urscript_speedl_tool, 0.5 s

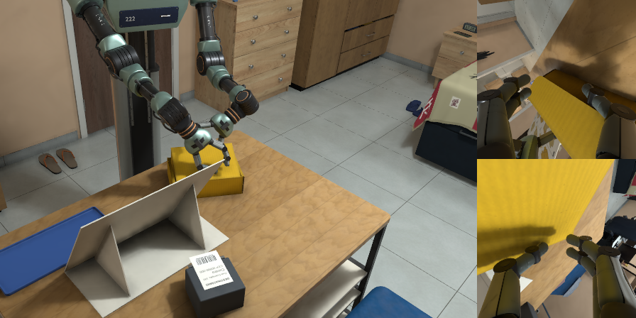R -4 848 1224, 63 77 -2, 74 -60 31, 27, tips 0 -22 145, 12 23 146, -12 23 146. L -81 877 1374, -70 58 -42, 68 73 -12, 80, tips 0 49 146, 12 -48 147, -12 -48 146. Base. Camera 955, 4 56 83, 100 -7 0

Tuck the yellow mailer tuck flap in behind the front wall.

speedl(in_tool([-0.001, 0.003, -0.001, 0.00, 0.00, 0.00]), a=5) # right
rq_move(167) # right
set_thumb([0.000, -0.006, 0.000]) # right
set_index([0.000, 0.000, 0.000]) # right
set_middle([0.000, 0.000, 0.000]) # right
speedl(in_tool([-0.012, -0.005, -0.004, 0.00, 0.00, 0.00]), a=5) # left
rq_move(91) # left
set_thumb([0.000, 0.000, 0.000]) # left
set_index([0.000, 0.000, 0.000]) # left
set_middle([0.000, 0.000, 0.000]) # left
set_base([0.000, 0.000, 0.000])
